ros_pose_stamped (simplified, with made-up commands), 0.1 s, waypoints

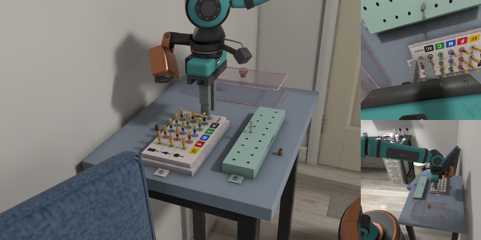R 494 425 52, 0 0 -100, -32 95 0, 17. Camera -24 1024 442, 63 -62 -47, -72 -69 -5
pose: {position: {x: 0.4935, y: 0.4253, z: 0.0520}, orientation: {x: 0.163, y: -0.987, z: -0.001, w: 0.001}}
gripper: {position: 0.0168}

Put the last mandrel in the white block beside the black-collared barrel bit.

pose: {position: {x: 0.4937, y: 0.4254, z: 0.0524}, orientation: {x: 0.163, y: -0.987, z: -0.002, w: 0.000}}
